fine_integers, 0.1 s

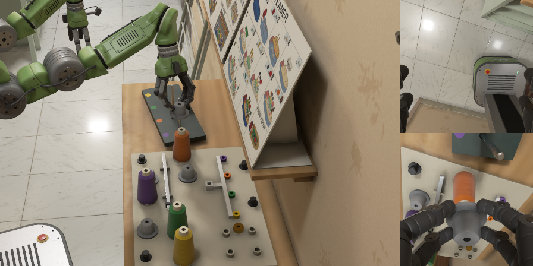R 597 -243 186, 3 -31 -95, 100 7 1, 23, tips 18 -20 146, 18 20 147, -18 23 147, -18 -23 147. L 427 309 127, 0 0 -100, 0 -100 0, 126, tips 18 74 147, 18 -74 147, -18 -74 147, -18 74 147. Base. Camera 123 -1537 1144, 31 73 -61, 92 -38 1
59675,-24324,18618,19678,21104,-3069,2348,1842,-1968,14626,1842,1980,14693,-1842,2269,14701,-1842,-2266,14682,42682,30934,12706,-31406,6,24,12610,1842,7399,14658,1842,-7408,14653,-1842,-7408,14653,-1842,7406,14654,0,0,0

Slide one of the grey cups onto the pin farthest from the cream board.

60602,-19104,19946,18437,22171,-2790,2338,1842,-1968,14631,1842,1970,14698,-1842,779,14218,-1842,-759,14188,42672,30939,12704,-31416,8,19,12610,1842,7399,14658,1842,-7408,14653,-1842,-7408,14653,-1842,7406,14654,-7,-11,0
